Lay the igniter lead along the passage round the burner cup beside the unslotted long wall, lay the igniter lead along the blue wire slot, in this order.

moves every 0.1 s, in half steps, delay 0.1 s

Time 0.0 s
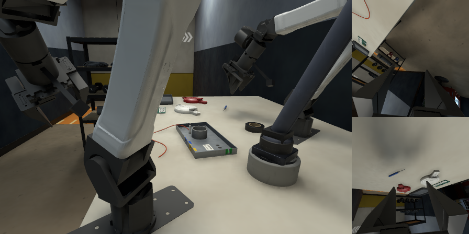C517 R565535451463582543431507428075 L439537356489580559426533441075

hold
L524504512491502503500
L564512531479504505493
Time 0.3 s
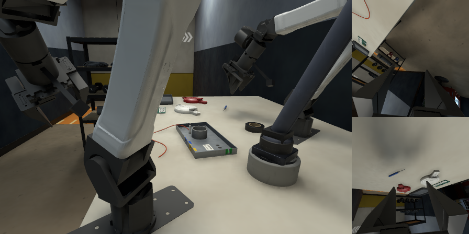C517 R565535451463582543431507428075 L440537357489581558426532441075

L594518544474506510500
L601520550475504516488
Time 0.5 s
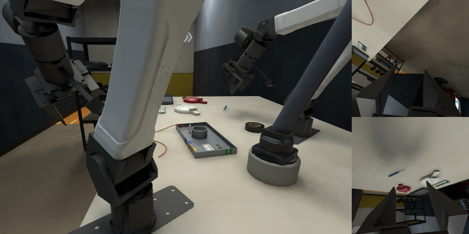C517 R565535451463582543431507428075 L447538360489585552424527441068

L599524549482500523500
L599526549491498529489
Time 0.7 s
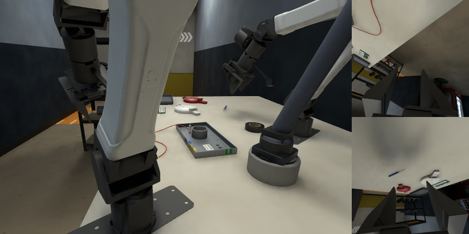C517 R565535451463582543431507428075 L457540365485588545421517441056

L600528545499498530500
L598528547507500530497
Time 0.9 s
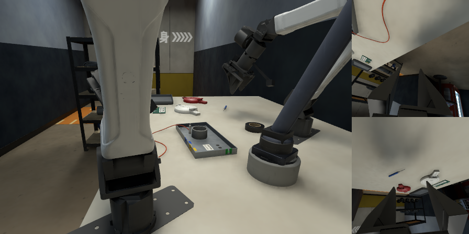C517 R565535451463582543431507428075 L467543370477587544420508441045

L588530545514500527500
L578532540516502523500
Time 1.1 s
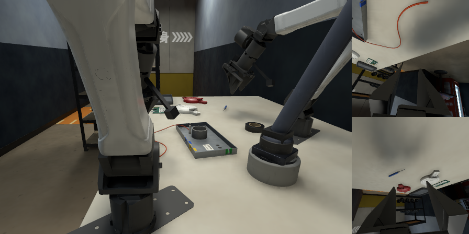C517 R565535451463582543431507428075 L478546377468581549418502442042

L558526528513500516500
L531516511507500507500
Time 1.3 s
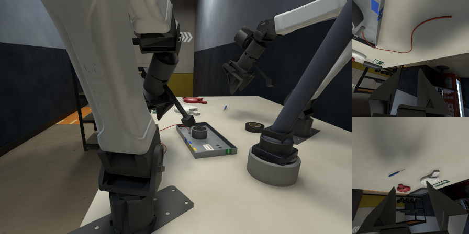C517 R565535451463582543431507428075 L485548380464576553418500443042

L510506502
hold
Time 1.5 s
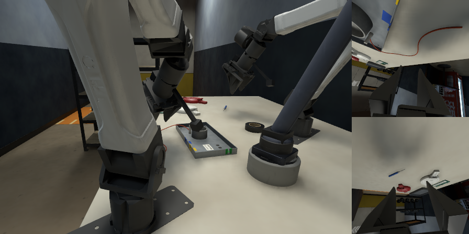C517 R565535451463582543431507428075 L486549380463576554417500444042

L504502499502500500491
L502514502496502501500
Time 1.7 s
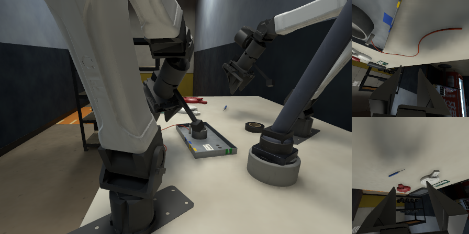C517 R565535451463582543431507428075 L486549380463576554417500444034

L491532507487504502494
L488546508482506501500
